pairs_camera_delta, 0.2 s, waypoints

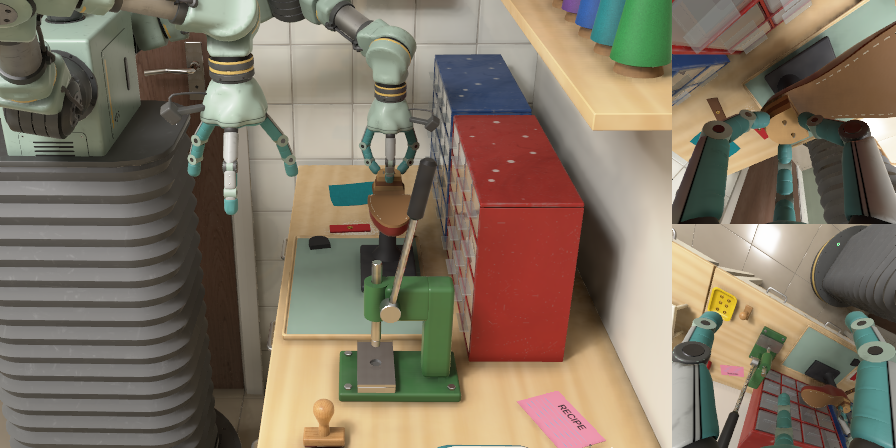R -137 -63 1199, 1 89 46, 3 -46 89, 142, tips 0 -82 147, 71 41 147, -71 41 147. L 104 -105 1655, 2 88 48, -3 48 -88, 38, tips 0 27 146, 23 -14 146, -24 -13 146. Base. Camera 868, -1 -89 -46

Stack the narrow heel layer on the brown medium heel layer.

R: position x=+0 y=+0 z=+0 | L: position x=+0 y=+2 z=+1 grip=-2 thumb thumb_x=+0 thumb_y=+0 thumb_z=+0 index index_x=+0 index_y=-1 index_z=+0 middle middle_x=+0 middle_y=-1 middle_z=+0 | base forward=+0 left=+0 turn_left=+0.0
